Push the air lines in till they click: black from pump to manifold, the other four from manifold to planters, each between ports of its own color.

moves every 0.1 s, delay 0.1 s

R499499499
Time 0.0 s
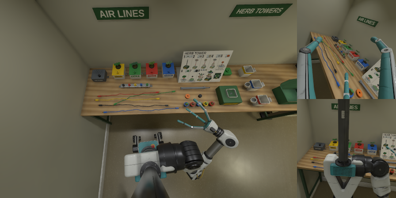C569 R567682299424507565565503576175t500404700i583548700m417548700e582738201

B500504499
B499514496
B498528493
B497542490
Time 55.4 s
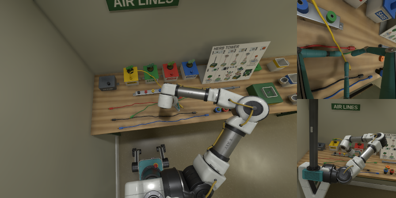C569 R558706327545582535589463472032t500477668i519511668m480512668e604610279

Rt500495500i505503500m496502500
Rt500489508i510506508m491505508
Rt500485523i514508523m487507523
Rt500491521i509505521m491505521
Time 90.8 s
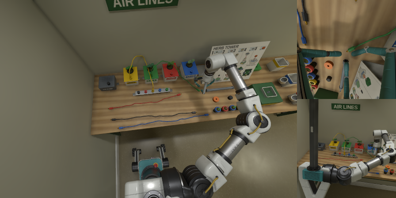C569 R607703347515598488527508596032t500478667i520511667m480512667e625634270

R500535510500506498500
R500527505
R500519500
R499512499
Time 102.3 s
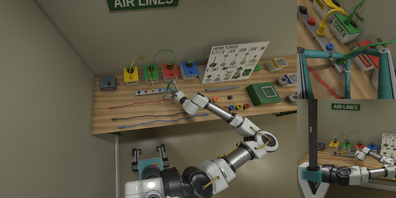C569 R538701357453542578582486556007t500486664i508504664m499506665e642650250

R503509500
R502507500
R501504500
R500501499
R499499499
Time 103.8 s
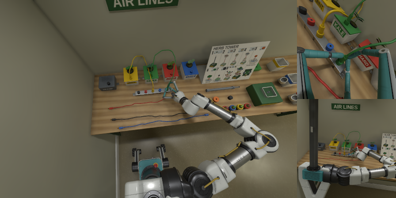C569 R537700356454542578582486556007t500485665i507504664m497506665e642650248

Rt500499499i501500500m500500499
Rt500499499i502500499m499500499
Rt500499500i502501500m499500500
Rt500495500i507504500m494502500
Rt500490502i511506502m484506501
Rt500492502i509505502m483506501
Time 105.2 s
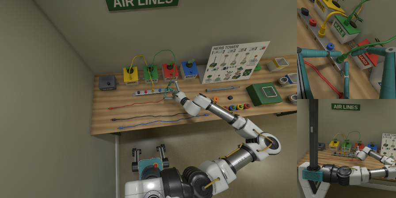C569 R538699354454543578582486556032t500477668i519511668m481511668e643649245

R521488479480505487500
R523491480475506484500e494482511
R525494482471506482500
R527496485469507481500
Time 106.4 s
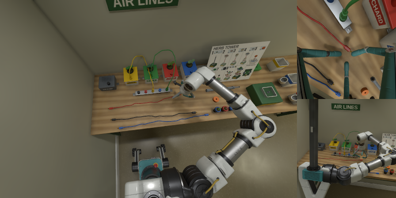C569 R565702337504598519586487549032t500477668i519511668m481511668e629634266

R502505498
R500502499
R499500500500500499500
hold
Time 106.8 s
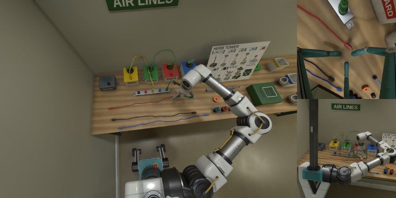C569 R567705335510599509586487549032t500477668i519511668m481511668e626634269

hold
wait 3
R500498499
hold
hold
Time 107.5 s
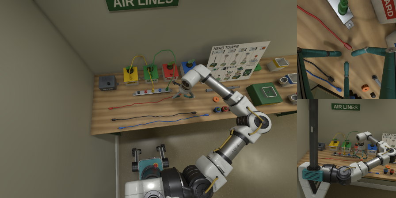C569 R568705336511599509586486549032t500477668i519511668m481511668e626634269

hold
R497504501500498500500e499499501
R496511504500495500500
R493520507500492500500
R492526508500490500500
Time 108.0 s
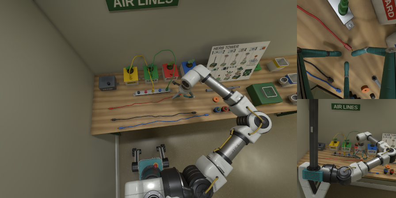C569 R567706336511599509585486550032t500477668i519511668m481511668e625634270

R492525507501491500500
R494521505501494500500
R497515502
R499510501
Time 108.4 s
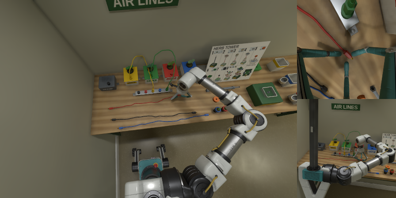C569 R565715339510599510580486559032t500477668i519511668m481511668e624636272

R499505499
hold
hold
hold
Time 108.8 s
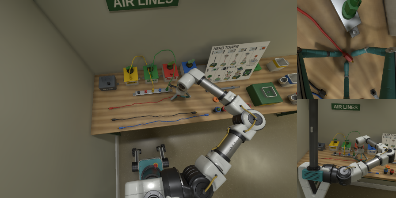C569 R565717340510599511579486559031t500479667i519511668m481511668e624638273

Rt500501501i498498500m503498500
Rt500504501i496497500m504497500
Ri496497500m504497500
Rt500504501i495498500m505497500
Rt500504501i495498500m505498500
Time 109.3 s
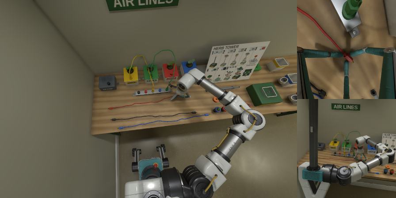C569 R565718339509599511579486559024t500482667i516509668m484509668e624638273

Rt500500501i499500500m505498500
Rt500501499i497498498m503499498
Rt500504497i493496495m506497495
Rt500508495i488493493m510495493
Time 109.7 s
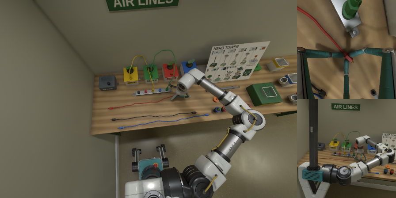C569 R565718340510599511579486559017t500485667i514508668m488507668e624638273

hold
Rt500508496i488494494m510496495
Ri488493494m510497496
hold
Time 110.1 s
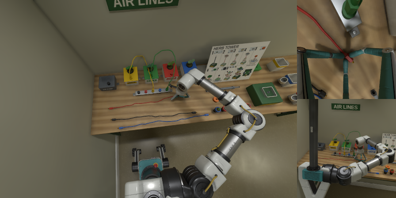C569 R565718339510599511579486559012t500488665i513508666m490502664e624638272

Ri488492494
hold
R499497499
R500494499
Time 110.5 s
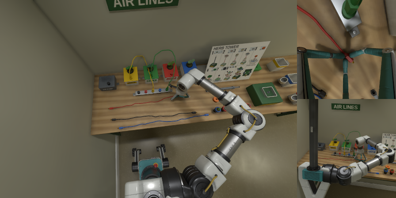C569 R565718339510599511579486559012t500489665i513508667m490502664e624638272

R500487499
R500480499
R502468498500501502500
R504459497501503504500
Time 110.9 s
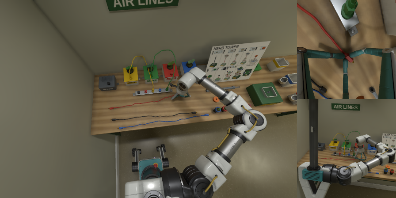C569 R565714339510599511579486559011t500489665i513508667m491501665e624637272

R507451497503506508500e513490483
R508447497505510512500e518492477
R509448500506514517500e523498471
R510453502508517521500e525505468
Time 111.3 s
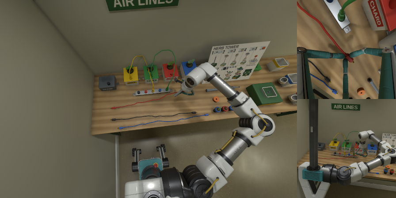C569 R567698339501599514585492552011t500489665i513508667m491501665e628633267

R510459506509519524500e526509465
R509464508509521525500
R507469511509521525500
R506474514509521526500
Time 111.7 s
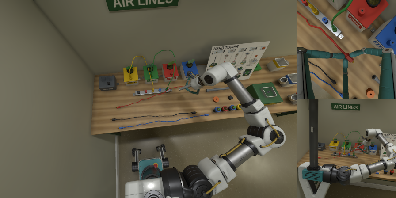C569 R568685342479594526594512532011t500489665i513508667m491502665e636635256

R504479517510521526500
R502483519510521526500
R498487521510521525500
R495491524510521526500
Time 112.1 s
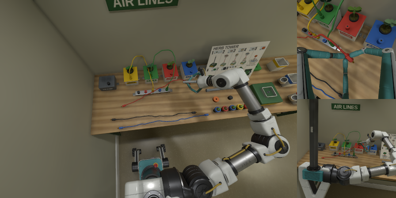C569 R568677350461581543592538512011t500489665i514508667m491501665e642640246

R490495527510521526500
R487498529510521526500
R481502532510520525500
R476504534510519523500
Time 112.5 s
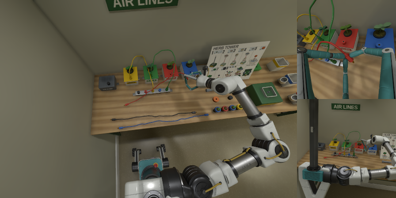C569 R565675359453565559580560498011t500489665i514508667m491501665e644644240

R470507536509517520500
R465509536507513516500e488498528
R463509534505509511500t500505498i487492493
R464508531503505507500
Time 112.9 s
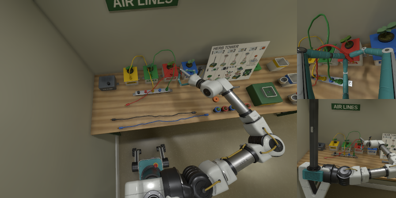C569 R555677374453546575561579490011t500489665i514508667m491501665e643646245

R468507525
R475506519
R482504512
R488501507
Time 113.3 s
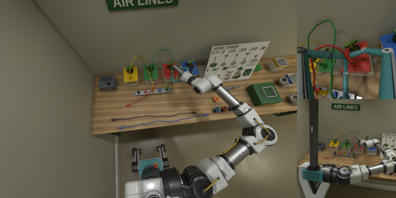C569 R546679382453543578557581490011t500489665i513508667m491501665e637644256

R493500503
Rt500507497m510498496
hold
hold
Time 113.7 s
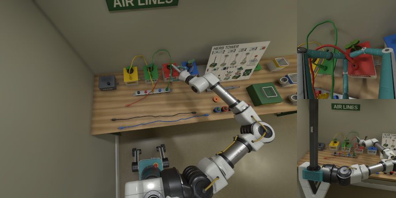C569 R544680384453542578557581490011t500489665i514509667m491501665e635644259

hold
Rt500506497i486490493
hold
R498498498
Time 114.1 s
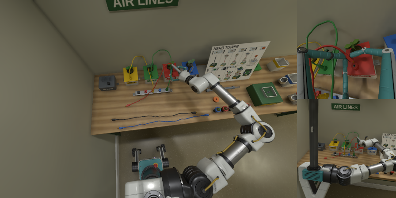C569 R544680384453542578557581490010t500490665i513509668m492500665e635644259

hold
hold
R496502495
R495506492
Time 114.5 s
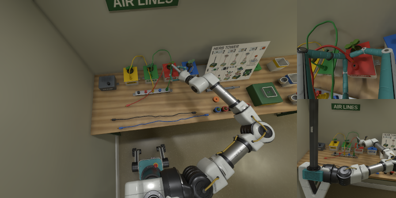C569 R544680384453542578557581490010t500490665i513509668m491500665e635643259

R496508492
R497507495
R498506497
R498505498
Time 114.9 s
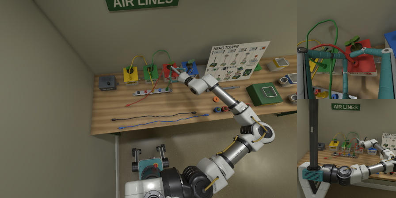C569 R543682382454542578557581490010t500490665i513509668m491500665e635644259

R498503498
R499501498499501501500
R500501497499502502500
R502500496498502503500
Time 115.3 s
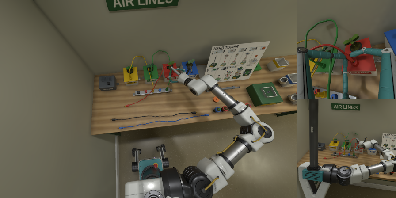C569 R543684382454543578557582489010t500490665i514509669m492500665e635645259

R503500495498503504500
R503500495498503504500
R501501496498502503500
R500501497499501502500
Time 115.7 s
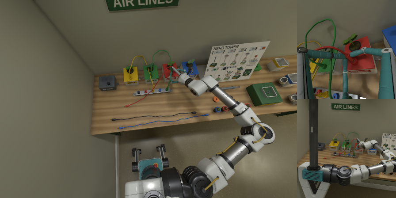C569 R544684382454542578553584486009t500491664i514508669m492500665e636645258

hold
hold
hold
hold
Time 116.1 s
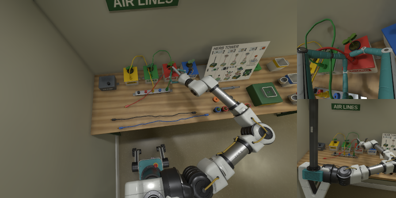C569 R545684381454542578552584485009t500491664i514508669m492500665e636645258

hold
R500501498
R500502498t500512494i477487485m516496491
R500504498t500518488i470483477m523492484
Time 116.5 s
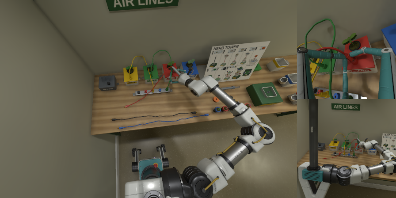C569 R545684381454542578552584485009t500491664i514508669m492499665e636645258

R500506498t500518488i469482476m524492484
R499508498t500518489m523494485
R499509498
R499509498
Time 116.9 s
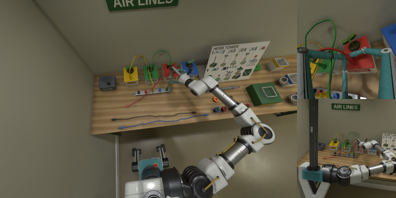C569 R545684382454542578552584486007t500493662i514509669m494497663e636645258

R499511498
R499513498
R499515498
R500515498i469482476
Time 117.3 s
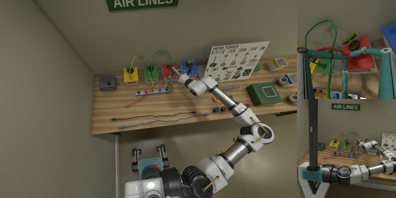C569 R545685383454541578551585486008t500492663i514508669m494496663e636646259

R501516498
hold
hold
R500512498
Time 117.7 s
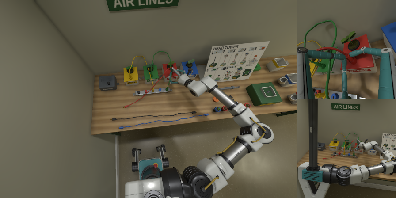C569 R545686383454541578552585486008t500492663i514507669m494496663e636646259

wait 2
R500510498
R499508498
R499505498
R499501498
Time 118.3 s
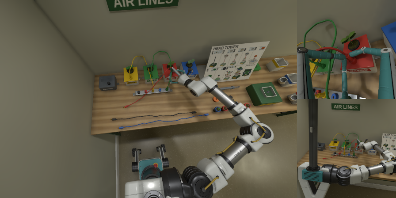C569 R545686383454542578552584485008t500492663i514507669m494496663e636646259

R498499498
R498498498e500497500
hold
hold
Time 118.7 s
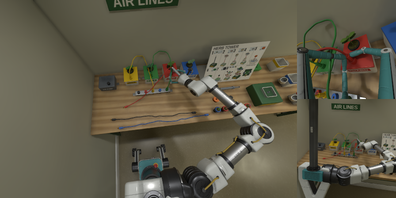C569 R545686382454542578552584485007t500493663i514508669m494497663e636646258

hold
hold
Rt500517489m522492486
Rt500510494i477486483m514497492
Rt500496501i493495493m499505500
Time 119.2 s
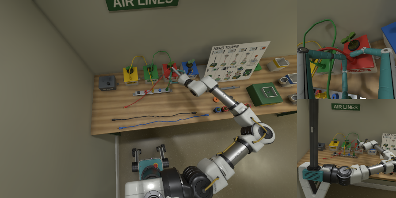C569 R544686381454542578552584485007t500493663i513509669m494497663e636645258

Rt500486504i504502497m487512504
R498498498t500484505i506502498m485514505
Rt500486505i506503499m487512504
Rt500496501m496505501
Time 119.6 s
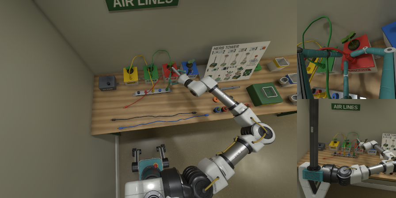C569 R544686381454542578552584485029t500478667i518510667m481509667e636645257

Rt500501500i501500500m500501500
Rm502499500
R500497496
R501494492i499500500
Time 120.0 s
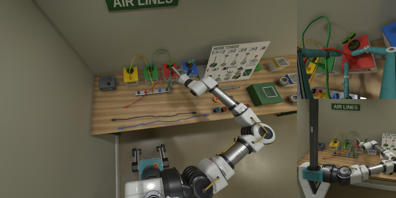C569 R544685381454542578551584485033t500478668i520511667m480511668e636645257

R505488485499501500500
R507482477498502500500
R507476467495506501500
R504473459491510502500
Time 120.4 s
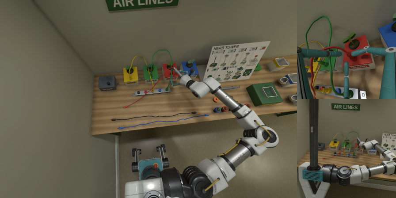C569 R546681376455543578551584483032t500478668i519511667m481511668e638644254

R496472453485516504500
R487475450480521505500e496480504
R474481450477525506500e485473522
R462487451475527506500e472467539
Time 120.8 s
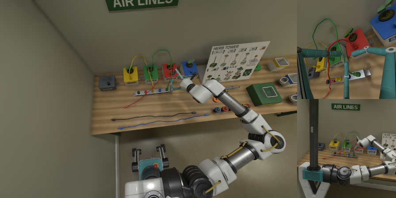C569 R546675363464552578544583464032t500478668i519511667m481511668e640641250

R451495452475528506500e458463552
R443501454474528506500e445462559
R436506457475528506500e435464561
R432510461475527506500e426469559
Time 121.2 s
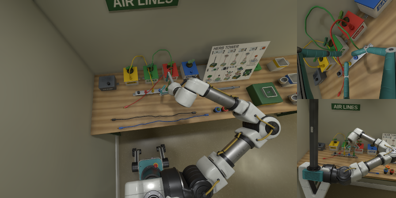C569 R531674345484573566518568429032t500478668i519511667m481511668e628629265

R429516463476526505500
R428519467477526505500
R427521468477525505500
R427522471478525506500e421502536
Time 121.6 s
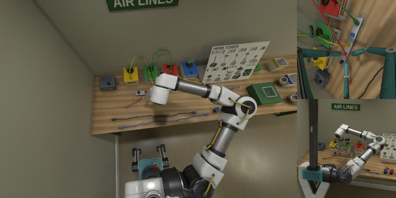C569 R511680334495587549493549413032t500478668i519511667m481511668e602619285

R427524473477525506500
R428526475477525507500
R430527476477526507500
R434528478477526507500
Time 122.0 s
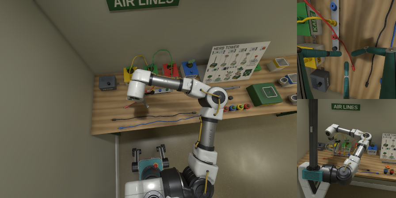C569 R485689322500598522461520410032t500478668i519511667m481511668e576621296

R440528481478525507500
R447527484479523506500
R458524488483518505500
R468521491488513504500
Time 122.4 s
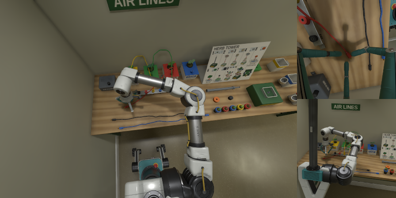C569 R466699314496600497436495423032t500478668i519511667m481511668e558630300

R479516494493508503500
R487511496
R493505497499502501500
hold
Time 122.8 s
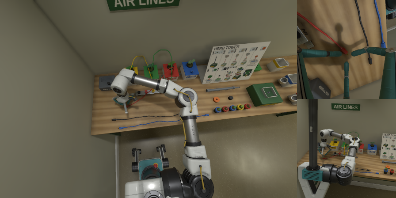C569 R459704312492599489429487430032t500478668i519511667m481511668e551637301

R499500499
hold
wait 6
R500506501
R501512502
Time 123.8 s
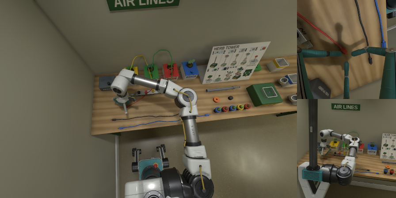C569 R458705312492599489429486431032t500478668i519511667m481511668e551637301

R502522504
R502527505
R502526504
R501522503
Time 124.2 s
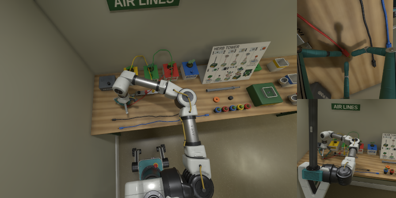C569 R459711313492599489429486431032t500478668i519511667m481511668e552641302

R500515501
R499509500
R499505499
hold
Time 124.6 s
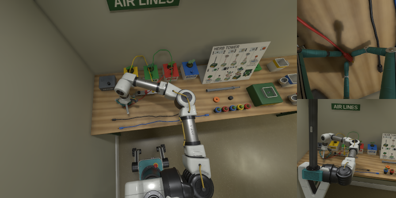C569 R459717314492599489429486431031t500478667i519511667m481511668e552644302

hold
hold
Rt500504501i496498500m505497500
hold
Rt500504501i496498500m505497500
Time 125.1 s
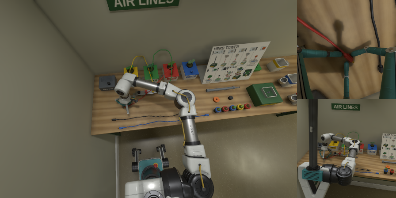C569 R459717315492599489429487431029t500480666i519511667m482510668e552644302

Rt500504501i496497500m505497500
Ri496497500
Rt500499501i501500500m505497500
Rt500501500i497498498m503499498
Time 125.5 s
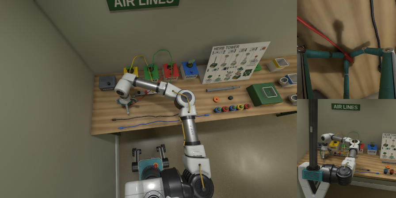C569 R459718315492599489429487431017t500486666i515508668m488507668e552644302

Rt500504497i492496495m506497495
Rt500508495i488493493m509495493
Ri488494494m509495494
Rt500506498m509497496
